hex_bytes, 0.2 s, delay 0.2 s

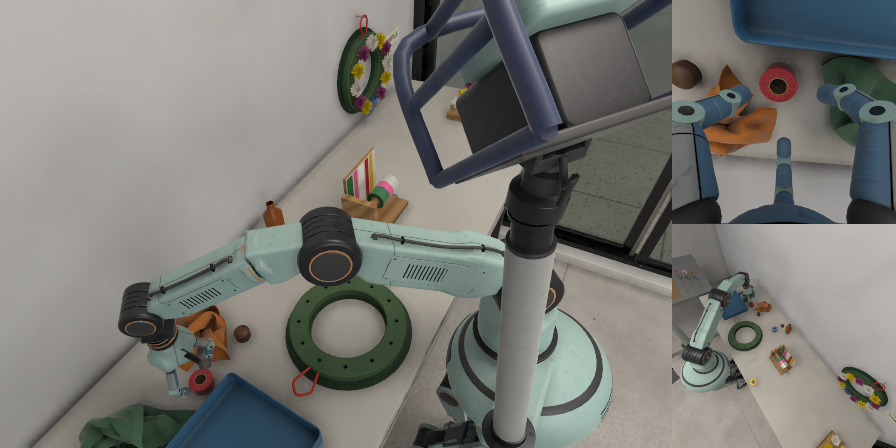R -403 861 463, -3 100 7, -84 1 -53, 75, tips 0 -45 146, 39 22 146, -39 23 147. Base. Camera 1805, -6 69 72, 100 9 0

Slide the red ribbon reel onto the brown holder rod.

7E97C592A7F07F580178D800800800800800800800800800800800800
